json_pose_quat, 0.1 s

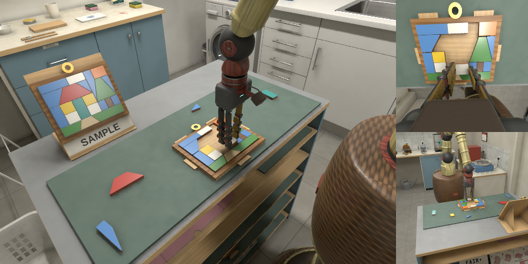R 466 32 62, 0 0 -100, -20 -98 0, 34. Camera 205 543 545, 46 -62 -63, -82 -57 -4
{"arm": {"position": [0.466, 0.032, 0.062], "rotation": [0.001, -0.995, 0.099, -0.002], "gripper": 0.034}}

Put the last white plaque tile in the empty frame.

{"arm": {"position": [0.466, 0.031, 0.058], "gripper": 0.031}}
